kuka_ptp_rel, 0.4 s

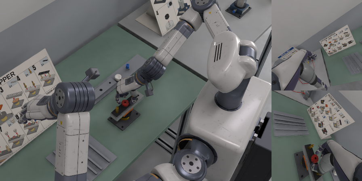R joints 94 50 -124 126 34 -46 73, 456 -136 113, -1 -2 -100, 87 49 -1, 21, tips 15 22 124, 15 72 126, 6 43 74, -10 40 66, -21 39 59. L joints 101 65 -43 110 87 -115 40, 432 341 548, 0 0 -100, -100 0 0, 96, tips 15 12 123, 21 -106 124, 4 -106 125, -13 -107 122, -28 -104 102. Torso joints 808. Base. Camera -26 794 1435, 27 -58 -76, -87 -49 6

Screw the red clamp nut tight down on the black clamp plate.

R: PTP_REL {A1 9.98, A2 -3.37, A3 -11.75, A4 -4.83, A5 15.61, A6 19.57, A7 -25.09}
R: GRIP(20.7)
L: PTP_REL {A1 0.19, A2 -0.13, A3 0.02, A4 0.03, A5 0.06, A6 -0.20, A7 0.15}
